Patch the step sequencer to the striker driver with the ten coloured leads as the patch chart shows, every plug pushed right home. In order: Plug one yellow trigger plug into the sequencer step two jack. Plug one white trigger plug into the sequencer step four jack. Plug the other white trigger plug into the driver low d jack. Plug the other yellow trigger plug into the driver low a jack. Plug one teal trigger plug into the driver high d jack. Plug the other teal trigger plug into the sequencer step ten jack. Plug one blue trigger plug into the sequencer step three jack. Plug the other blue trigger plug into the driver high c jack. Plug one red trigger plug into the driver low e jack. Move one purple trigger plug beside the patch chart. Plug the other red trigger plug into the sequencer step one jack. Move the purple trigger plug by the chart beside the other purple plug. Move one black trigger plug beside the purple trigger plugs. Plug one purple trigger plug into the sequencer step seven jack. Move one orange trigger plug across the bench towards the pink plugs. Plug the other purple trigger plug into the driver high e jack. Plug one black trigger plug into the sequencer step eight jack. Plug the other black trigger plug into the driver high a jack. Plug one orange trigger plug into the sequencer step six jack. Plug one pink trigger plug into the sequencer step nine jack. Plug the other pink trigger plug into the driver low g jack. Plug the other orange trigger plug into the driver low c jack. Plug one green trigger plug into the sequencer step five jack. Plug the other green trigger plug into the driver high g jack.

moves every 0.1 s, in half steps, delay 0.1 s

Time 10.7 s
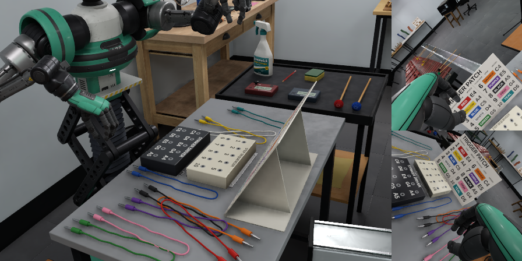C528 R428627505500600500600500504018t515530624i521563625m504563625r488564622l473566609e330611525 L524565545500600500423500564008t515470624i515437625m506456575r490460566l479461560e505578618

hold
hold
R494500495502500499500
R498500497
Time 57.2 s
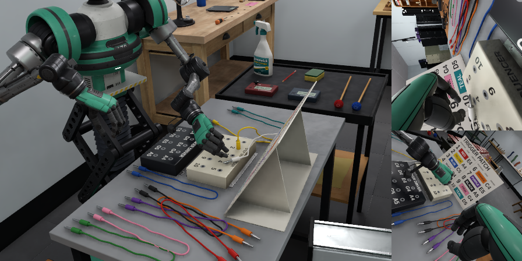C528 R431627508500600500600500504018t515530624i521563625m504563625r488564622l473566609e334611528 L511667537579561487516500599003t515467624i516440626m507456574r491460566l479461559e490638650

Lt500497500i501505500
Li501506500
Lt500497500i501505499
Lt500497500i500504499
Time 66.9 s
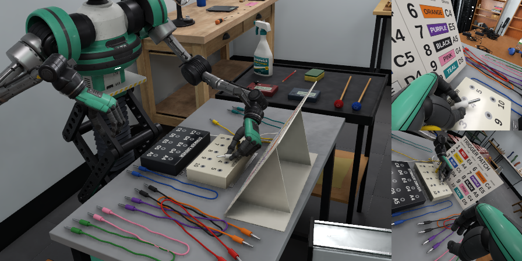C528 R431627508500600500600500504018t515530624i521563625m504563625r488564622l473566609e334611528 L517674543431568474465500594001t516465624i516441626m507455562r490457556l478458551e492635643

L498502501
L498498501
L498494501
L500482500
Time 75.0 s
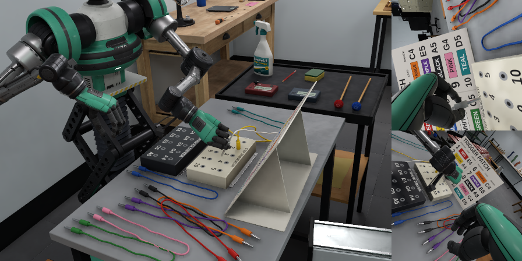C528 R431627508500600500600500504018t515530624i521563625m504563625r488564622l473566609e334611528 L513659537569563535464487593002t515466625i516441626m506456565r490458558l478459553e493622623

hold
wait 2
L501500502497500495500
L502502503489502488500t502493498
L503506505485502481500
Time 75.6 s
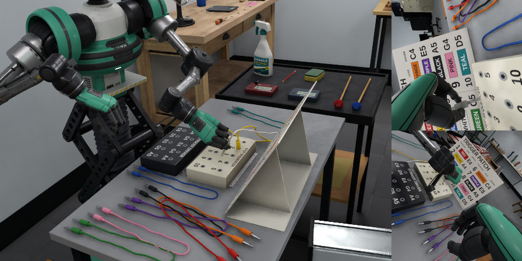C528 R431627508500600500600500504018t515530624i521563625m504563625r488564622l473566609e334611528 L513660537572561533465491593002t515466625i516441626m506456565r490458558l478459553e493623625

L505508507484500480500e507506517
L503506505485500481500
L505506504487500485500
hold
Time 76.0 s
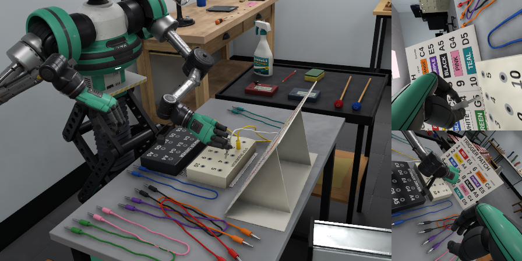C528 R431627508500600500600500504018t515530624i521563625m504563625r488564622l473566609e334611528 L514661537579555527465505593002t516466625i516441626m506456565r490458558l478459553e494624627

hold
hold
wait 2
L500506500506500498500
L500512500509498496500
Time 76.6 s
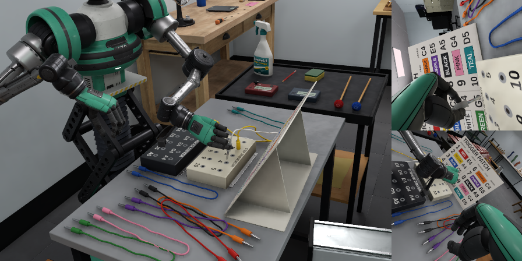C528 R431627508500600500600500504018t515530624i521563625m504563625r488564622l473566609e334611528 L515661537580554526465507593002t516466625i516441626m506456565r490458558l478459553e494625628

L500516500
L500514500502500499500
L500512500
L500510500
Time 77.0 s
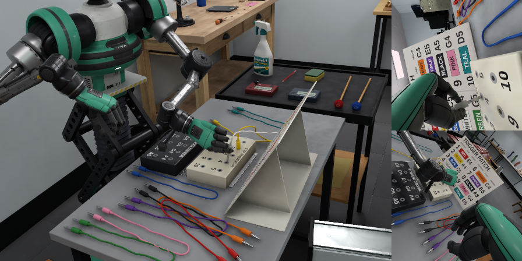C528 R431627508500600500600500504018t515530624i521563625m504563625r488564622l473566609e334611528 L515664537581552529464504593002t516466625i516441626m506456565r490458558l478459553e492625626

hold
hold
hold
L496500498t500489497i501511496
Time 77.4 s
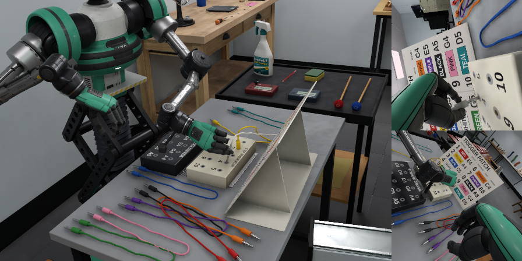C528 R431627508500600500600500504018t515530624i521563625m504563625r488564622l473566609e334611528 L515665537581552528465504593002t516466625i516441626m506456565r490458558l478459553e492625626

L493502497t501486495i502515494m500499499r500500499l500500499
L488502496
L487502495t501485495m500499498r500499498
L488506496l500500499
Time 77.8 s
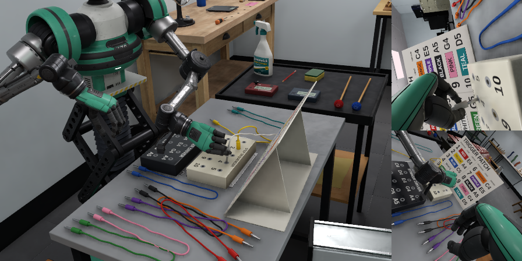C528 R431627508500600500600500504018t515530624i521563625m504563625r488564622l473566609e334611528 L513666537581552528464504593002t515466624i516442625m506455564r490458557l478459552e491626625

L492510498
L494510499
L497510499
L500510500t503482494i503517494
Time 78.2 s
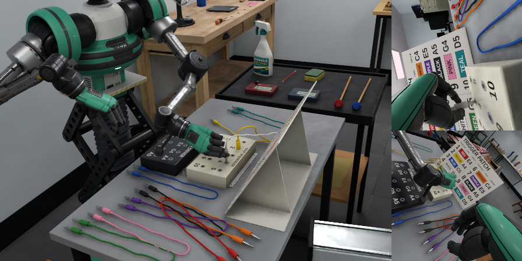C528 R431627508500600500600500504018t515530624i521563625m504563625r488564622l473566609e334611528 L512667536581551528465504593002t514466624i516442625m506455563r490457556l478459551e490626625

L501506502501500502500t504479492i504520492
Lt505476490i504522490
Lt504473489i503526488
L499502503t503471488i500529485
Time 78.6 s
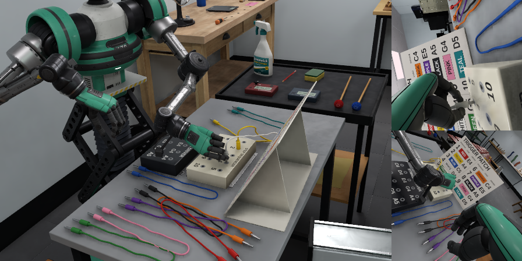C528 R431627508500600500600500504018t515530624i521563625m504563625r488564622l473566609e334611528 L512668536581552528465504593001t515464624i519442625m506455563r490457556l478459551e489626625

Lt505470486i503530484
Lt505477491i503522490l501499499
Lt503486496i501514495m500500499l500499499
L500498500t501495499i501505499m500500499l500500499
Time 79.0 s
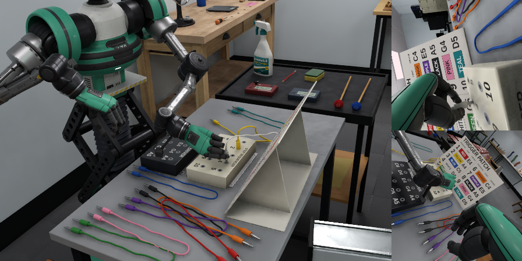C528 R431627508500600500600500504018t515530624i521563625m504563625r488564622l473566609e334611528 L512668536581552529465504593001t514465624i516442625m506455563r490457556l478458551e489627625

Lt500500499i501500500m500500501l500501501
L500498500t500501500i501499500m500500501
Lt500501500i500498500
Lt500502500
Lt500502499i500497499
hold
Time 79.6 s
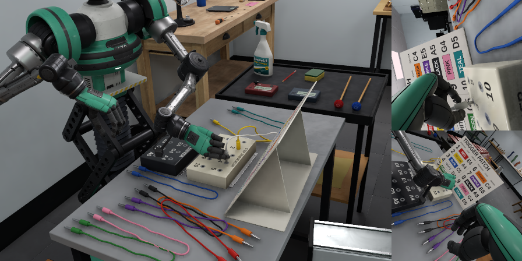C528 R431627508500600500600500504018t515530624i521563625m504563625r488564622l473566609e334611528 L512668536581552529464504593006t514468625i517440626m506455563r490457556l478459551e489626625

Li500499500m500500502r500501502l500500502
Lt501501500i499499500m500503504r500502505l500500503
Lm500501504r500501504l500501503
Li499500500m500501507r500503504l501502504
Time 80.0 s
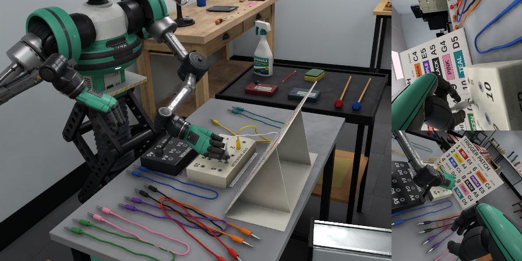C528 R431627508500600500600500504018t515530624i521563625m504563625r488564622l473566609e334611528 L512668536581552529465504593007t515469624i516437625m506457566r490458560l478459554e489626624

Lr500502504l501501503
L501498502499500506500m500500505l500500503
L501494502499500513500l501500502
L502492503500500514500m500500502r500500502
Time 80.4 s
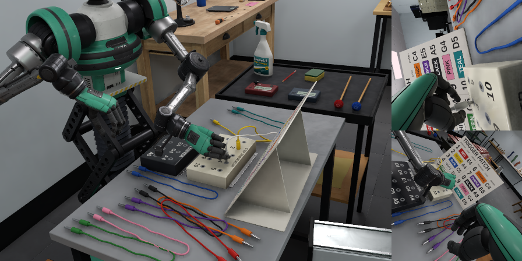C528 R431627508500600500600500504018t515530624i521563625m504563625r488564622l473566609e334611528 L512668536579554529464503593007t515470624i516437625m506457572r490460564l478460557e489626625

L501494502500500514500m500500502l501500501
L503496501l500500501
Lr500499501
hold
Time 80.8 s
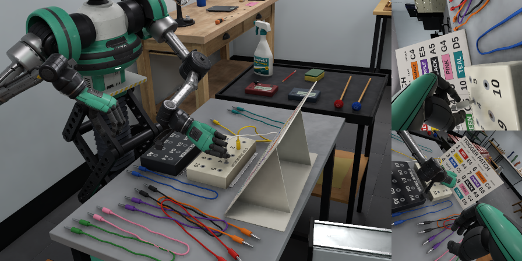C528 R431627508500600500600500504018t515530624i521563625m504563625r488564622l473566609e334611528 L512667537575560529464500593007t515470624i516437625m506457574r490460566l479461559e491626626

hold
Lt500496500i500505500
hold
Li500505500
Lt500497501i500500499
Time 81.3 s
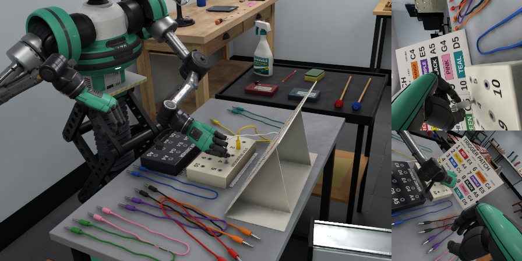C528 R431627508500600500600500504018t515530624i521563625m504563625r488564622l473566609e334611528 L512667536575560529464500593003t515467624i515440626m506457574r490460566l479461559e491626626

Lt501488496i502514495m500500499r500500499
Lt503474489i505527487m500500497r500500497l500500498
Lt505465481i508537479l501500497
Li508535480m500500497r500500497
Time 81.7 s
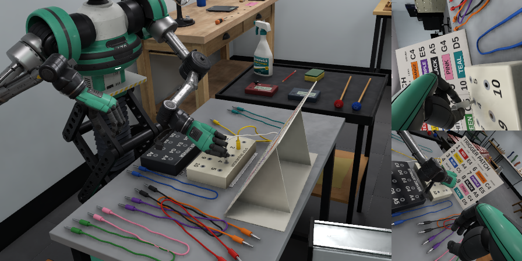C528 R431627508500600500600500504018t515530624i521563625m504563625r488564622l473566609e334611528 L512667536575560529464500593000t515465624i516442625m506457573r490460564l478461558e491626626

L498500501i507536480m500500497r500500497l501499498
Lm500500497l500500498
Lm500500497r500500497l500500498
hold
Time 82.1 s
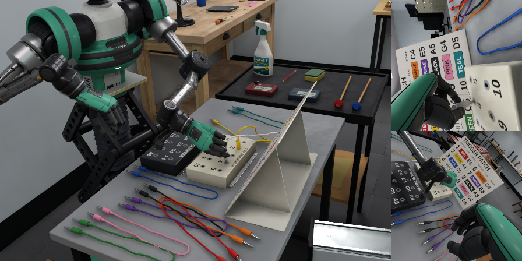C528 R431627508500600500600500504018t515530624i521563625m504563625r488564622l473566609e334611528 L512667536575560529464500593000t515464623i516442625m506456569r490460561l479460555e491626626

Lm500500497r500500497l500499498
hold
hold
L500506500t504467483m500500497r499499498l500499498
L500510500
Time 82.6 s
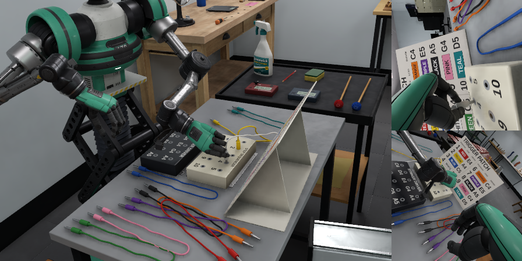C528 R431627508500600500600500504018t515530624i521563625m504563625r488564622l473566609e334611528 L512667536575560528464500593000t515464623i516442625m506456566r491460558l479459553e491626626

L498516501
L499520503t505467483i508536479m500499499r500498499
L501524502501500502500
L502528503
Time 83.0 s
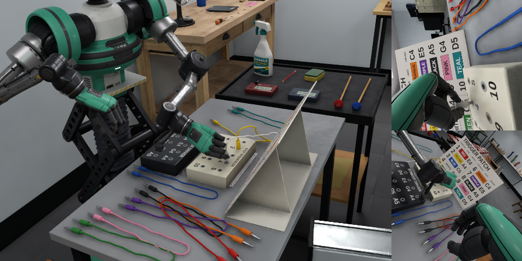C528 R431627508500600500600500504018t515530624i521563625m504563625r488564622l473566609e334611528 L512669536575560528464501593000t514463623i516442625m507456563r490459556l478458551e490627626

L502526503
L499522503
hold
L501518502
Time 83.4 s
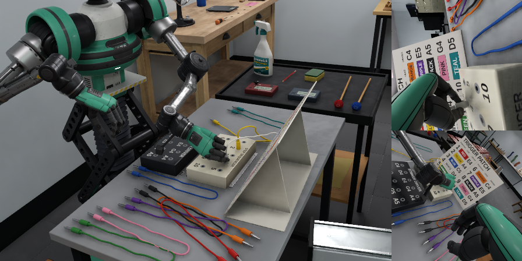C528 R431627508500600500600500504018t515530624i521563625m504563625r488564622l473566609e334611528 L512671536575560528464501593000t513463623i516442625m507455563r490457556l478458551e489627626

hold
L502516503
L502514503t505475489i505528486
L501506502t502491497i502510496
L500500500t500501500i500499500e506494498
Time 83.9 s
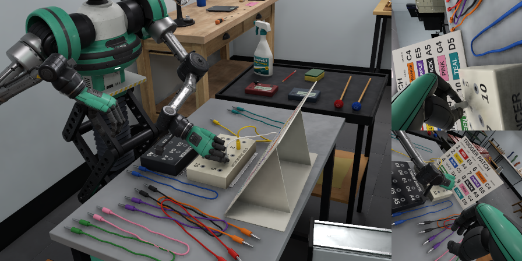C528 R431627508500600500600500504018t515530624i521563625m504563625r488564622l473566609e334611528 L511672536575560528464501593000t512463623i516442625m507455563r490457556l478458551e489627626

L500498500t500501500
L499496498t500501500i499500500
L494492499
L488484496
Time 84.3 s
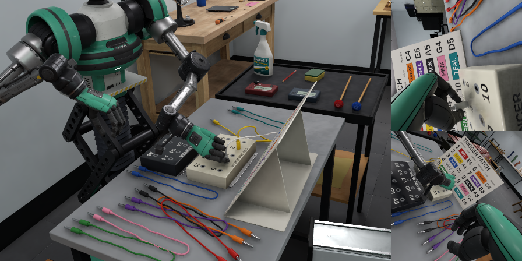C528 R431627508500600500600500504018t515530624i521563625m504563625r488564622l473566609e334611528 L511671536575560529464500593004t512466623i515439626m507455563r490457556l478458551e490627625

L480470492i500501499
L476456490
L479438490t502501501m500500502r500500503l500501501
L483424492m500501507r500501504l501502505
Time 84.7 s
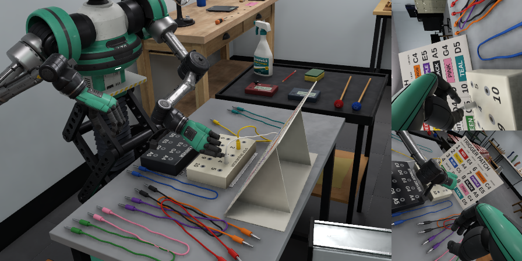C528 R431627508500600500600500504018t515530624i521563625m504563625r488564622l473566609e334611528 L507664535575560528464500593002t512465623i516441625m507455563r490457556l478458551e489626624

L488414493t502501501i500499501m500501505r500502507l500501504
L493414497m500502505r500501504l500501503e514472485
L496430498t501500500m500501504r500500504l500500502e514474488
L500452500r500500502
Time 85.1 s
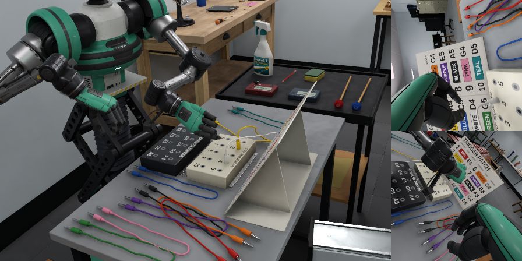C528 R431627508500600500600500504018t515530624i521563625m504563625r488564622l473566609e334611528 L505647533575560528464500593003t514467624i516439626m507457569r490459562l478460555e491621621

L500476500r500500502l500500502
Lm500500502r500500502
L500498500m499499502r500500502l500500502
hold
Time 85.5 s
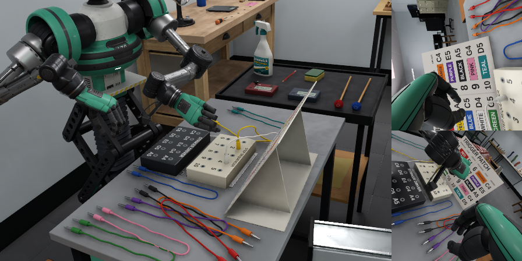C528 R431627508500600500600500504018t515530624i521563625m504563625r488564622l473566609e334611528 L505643533575560529464500593003t515466624i516439626m507457573r490459565l478460558e493619620

Lr500501501l501500501 B500501500
B498509501
Ll501501501 B496521502
B494533503
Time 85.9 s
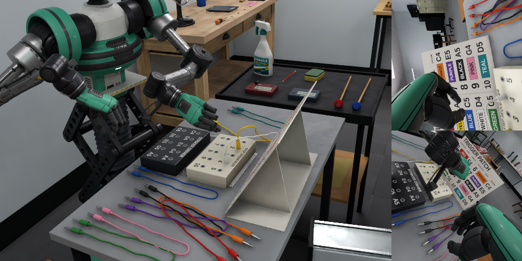C528 R432627509501600501600499504018t515530624i521563625m504563625r488564622l473566609e334611529 L506643535575560529464499593003t515466624i516439626m506457574r490460566l479460559e493619621

B493538503
B493535503
B495523502
hold
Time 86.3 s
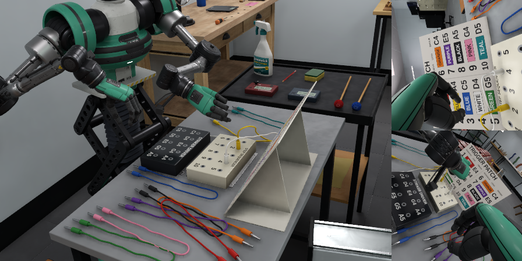C528 R441626525500600500600500505018t515530624i521563625m504563625r488564622l473566609e342611541 L515643551574561529463500593003t515466624i516439626m506456574r490460566l479461560e500619634

hold
hold
hold
hold
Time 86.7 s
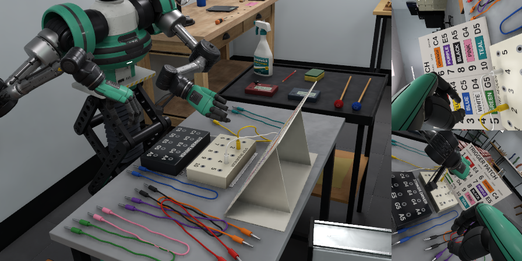C528 R440627523500600501600500505018t515530624i521563625m504563625r488564622l473566609e343611543 L514643549574560530463500593003t515466624i516439626m506456574r490460566l479461560e501619637

hold
hold
hold
hold
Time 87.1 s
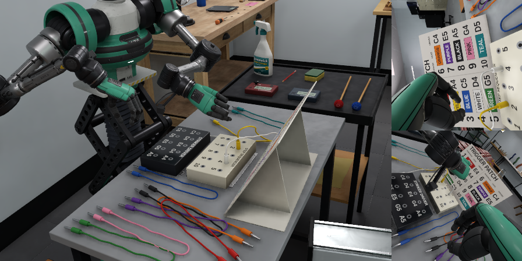C528 R441627524500600500600500505018t515530624i521563625m504563625r488564622l473566609e343611543 L515643551574560529463500593003t515466624i516439626m506456574r490460566l479461560e501619637

hold
L501502512496494508500t500499500i500503499
L496506522492486517500t500498500i500504499
L492512537484478530500t501490497i501511496m500500498r500500498l500499498
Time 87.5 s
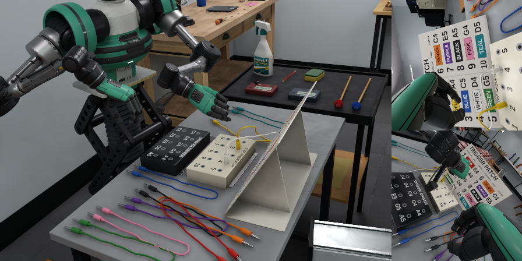C528 R441627524500600500600500505018t515530624i521563625m504563625r488564622l473566609e343611543 L514643551571563530461500592002t515466624i516441625m506456574r490460566l479461560e501619637

L488516550478470539500t500499500i500501500m501500500r500500499l500499500
L488516564474466544500t501492498i501506498m500500499r500500499l500500499
L486512575472464544500t502487495i502512495m500500497r500500497l500500498
L484510583468464541500t500502501i499497501m500500501r500500501l500500501
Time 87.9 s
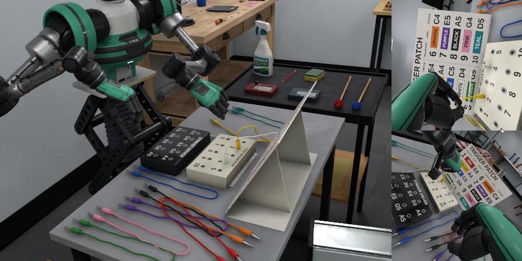C528 R441627524500600500600500505018t515530624i521563625m504563625r488564622l473566609e343611543 L510648564540587529440500580000t515459623i517448623m506456572r490460565l479461558e500629648

L481510586466464538500t500502501i500498501m500500499r500499500l501500500
L479512587463464538500t499504502i499495502m500500503r500500502l500500502
L479512590462462536500t500499500i500501500m500500501e474546603
L479514590459462533500t500502501i500498501m500500502
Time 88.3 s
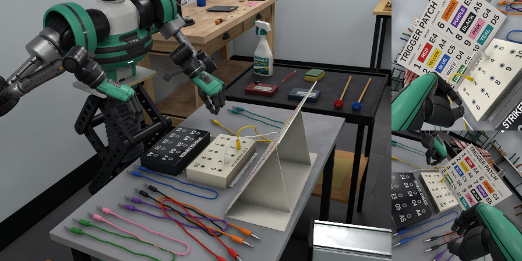C528 R441627524500600500600500505018t515530624i521563625m504563625r488564622l473566609e343611543 L505650579512598513424501564000t515462624i516444625m506456573r490460565l479461559e498637661

L479518590459464528500
L480534581458466524500i500498501
L482552573460468520500
L483576560465472517500
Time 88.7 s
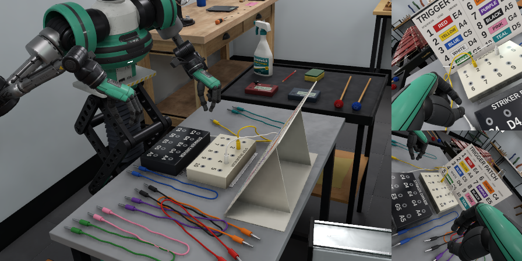C528 R441627524500600500600500505018t515530624i521563625m504563625r488564622l473566609e343611543 L501655596493598483410500543000t515463625i516443626m506456574r490460566l478461560e489644688

L486590551467476513500
L489578537474482508500e453474595
L491554526482488505500e470478559
L496528512491492501500e485490527
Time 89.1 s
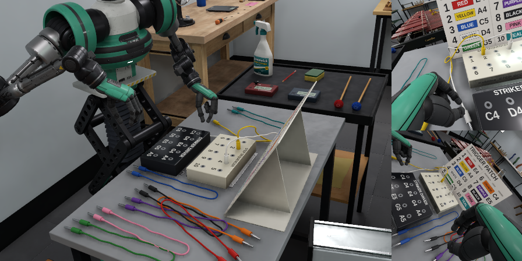C528 R441627524500600500600500505018t515530624i521563625m504563625r488564622l473566609e343611543 L498671604488592462404500529000t515463625i516443626m506456574r490460566l478461560e476641713

Le493496507
L500502500500500500500
hold
hold
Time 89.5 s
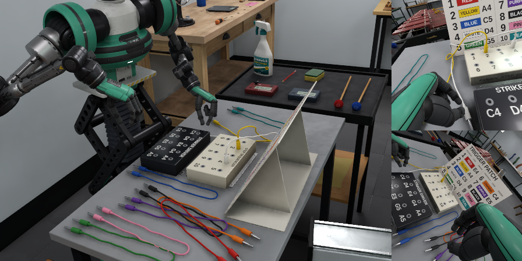C528 R441627524500600500600500505018t515530624i521563625m504563625r488564622l473566609e343611543 L497673605489590459404500527000t515463625i516443626m506456574r490460566l478461560e475639717

L497510492
L494522485500502500500
L491534477500504500500
L491536477
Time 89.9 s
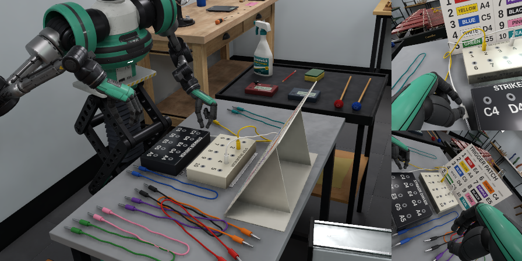C528 R441627524500600500600500505018t515530624i521563625m504563625r488564622l473566609e343611543 L497676603488591459404500528000t515463625i516443626m506456574r490460566l478461560e474640716

L492534481
L495526486
L498518497
L502512506
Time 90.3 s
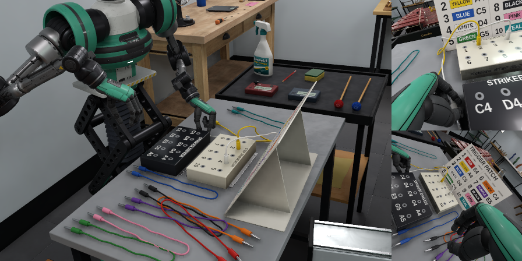C528 R441627524500600500600500505018t515530624i521563625m504563625r488564622l473566609e343611543 L495683599488591459404500529000t515463625i516443626m506456574r490460566l478461560e472643712

L505506514
L505502518
L506498520
L506498520
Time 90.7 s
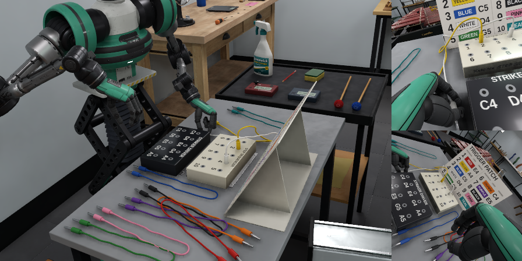C528 R441627524500600500600500505018t515530624i521563625m504563625r488564622l473566609e343611543 L496684602488591459404500529000t515463625i516443626m506456574r490460566l478461560e472642714

L505500518
L503502515
L503500508
hold
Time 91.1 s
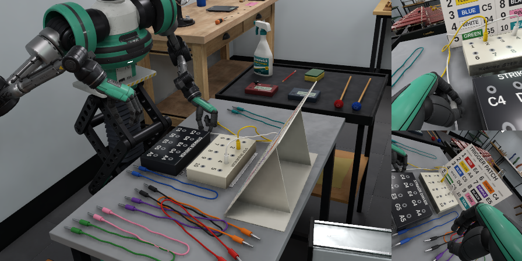C528 R441627524500600500600500505018t515530624i521563625m504563625r488564622l473566609e343611543 L497684606488590459404500529000t515463625i516443626m506456574r490460566l478461560e473639718

hold
hold
hold
L500482500502502499500t500505500i499495500
L503462501t500506500i499494500e520494501
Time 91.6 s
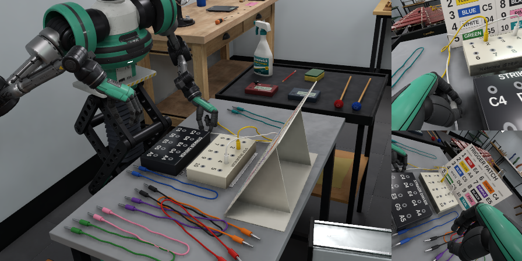C528 R441627524500600500600500505018t515530624i521563625m504563625r488564622l473566609e343611543 L497684606488591459404500529000t515463625i516443626m506456574r490460566l478461560e473639718

L512436499503506501500
L522416497503514501500t500503500
L532404497506520498500
L538404496508522497500
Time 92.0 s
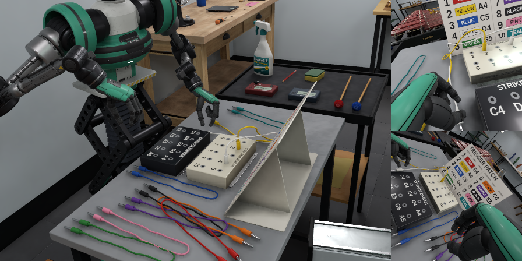C528 R441627524500600500600500505018t515530624i521563625m504563625r488564622l473566609e343611543 L499672606486591461406500533007t515469625i516438626m506456575r490460566l478461560e479637718

L540404495508524497500
L541406496506526498500e572466485
L545412496507530495500
L550420495508536494500
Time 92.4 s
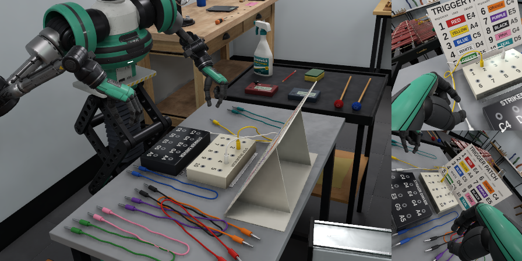C528 R441627524500600500600500505018t515530624i521563625m504563625r488564622l473566609e343611543 L507653605482593469413500549007t515469625i515437626m506456575r490460566l478461560e493632715

L559430494512544492500
L563438493512550492500
L568442493509554489500
L568444493508556487500
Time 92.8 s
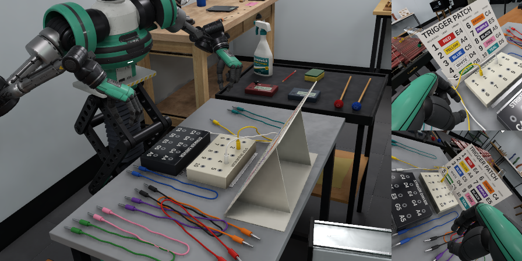C528 R441627524500600500600500505018t515530624i521563625m504563625r488564622l473566609e343611543 L521636604480597484434499575007t515469625i515437626m506456575r490460566l478461560e509621709

L566444494509556484500
L566444494507556485500
L566444494506554484500
L566444494503554483500
